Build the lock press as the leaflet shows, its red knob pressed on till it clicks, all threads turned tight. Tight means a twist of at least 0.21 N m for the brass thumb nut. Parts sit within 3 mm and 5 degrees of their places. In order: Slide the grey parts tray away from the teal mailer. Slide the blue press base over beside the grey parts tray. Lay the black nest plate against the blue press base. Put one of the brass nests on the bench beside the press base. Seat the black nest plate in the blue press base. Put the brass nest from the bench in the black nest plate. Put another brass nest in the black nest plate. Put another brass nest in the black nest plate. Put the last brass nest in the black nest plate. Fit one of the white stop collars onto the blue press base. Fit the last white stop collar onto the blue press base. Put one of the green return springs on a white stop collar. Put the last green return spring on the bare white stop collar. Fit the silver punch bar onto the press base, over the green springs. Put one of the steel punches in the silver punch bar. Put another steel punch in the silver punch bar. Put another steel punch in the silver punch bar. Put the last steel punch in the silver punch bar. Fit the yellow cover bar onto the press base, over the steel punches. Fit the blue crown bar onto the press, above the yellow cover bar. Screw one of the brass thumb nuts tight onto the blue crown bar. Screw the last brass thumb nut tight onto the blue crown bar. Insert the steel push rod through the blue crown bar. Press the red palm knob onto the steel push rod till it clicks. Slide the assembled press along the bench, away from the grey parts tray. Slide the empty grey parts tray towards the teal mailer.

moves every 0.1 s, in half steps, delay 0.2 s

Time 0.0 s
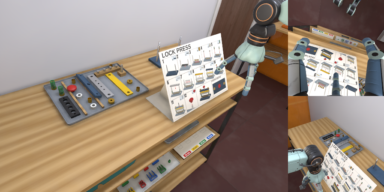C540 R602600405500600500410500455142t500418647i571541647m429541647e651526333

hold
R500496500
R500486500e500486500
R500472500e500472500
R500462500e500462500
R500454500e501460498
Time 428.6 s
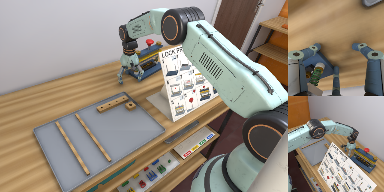C540 R496649465504600504403503525091t500447647i548527647m455527647e536551395

Rm493501499
Ri499499500m494501499
Ri499499500m495501499
R500500500m496500499
R499500499i498499500 B500499500
R494500497i499499500m498500500 B500497500
R493500496m499500500 B500496500
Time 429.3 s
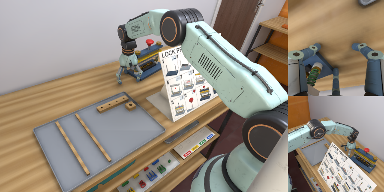C540 R495649465503600504403502525094t500447647i547527647m450528646e536552395

R494502495m500500501 B500495500
R491502492m501499501 B500493500
R488500489 B500492500
R487500488m502498500 B500491500
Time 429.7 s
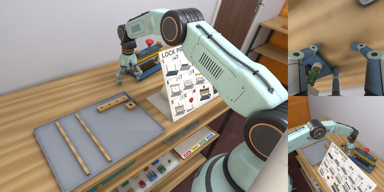C540 R495649465503600504403502525093t500447647i546526647m450528646e536552396

R482500487m502498500 B500490500
R481500485m503499500 B500488500
R481500485 B500487500
R479500484 B501487500
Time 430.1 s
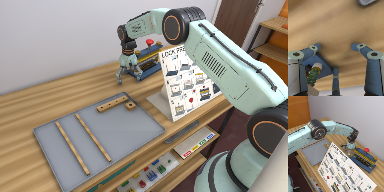C540 R495649465504600504403502525091t500447647i546526646m452526647e538551397

R478500483 B501486500
R475500480 B500485500
R476500481 B500485500
R476500481i500501500 B500484500
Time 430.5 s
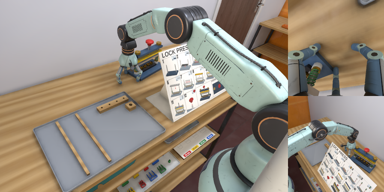C540 R495649465504600504403503525090t500447647i546526646m454527647e540551399

R475502480 B500484500
R473500479 B500483500
R473500479 B500483500
R473500479 B500483500
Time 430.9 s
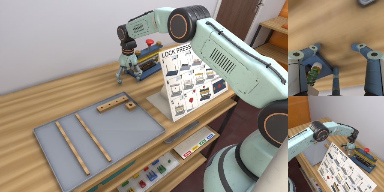C540 R495649465504600504403502525091t500447647i546527646m454527647e543551401

R475500480 B500484500
R475500480 B501484500
R473500479 B501484500
R475502483 B500484500
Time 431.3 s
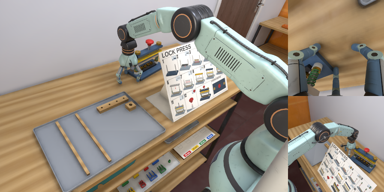C540 R495649465504600504403502526091t500447647i546527646m454527647e546551403

R476500481 B500485500
R478500480 B500486500
R479502484 B500487500
R481502485 B500487499
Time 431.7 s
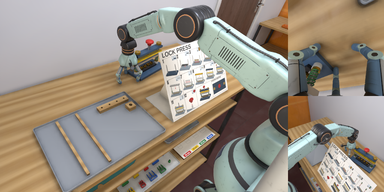C540 R495649465503600504403502525091t500447647i546527646m454527647e548552405

R481500485 B500488499
R482500487 B500489500
R484500488i500499500 B500490501
R488500489 B500492500
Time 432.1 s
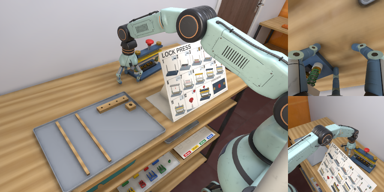C540 R495649466503600504403502526091t500447647i546527646m454527647e550552407

R490500491 B500493500
R491500492 B500494500
R491500495 B500495500
R494500497
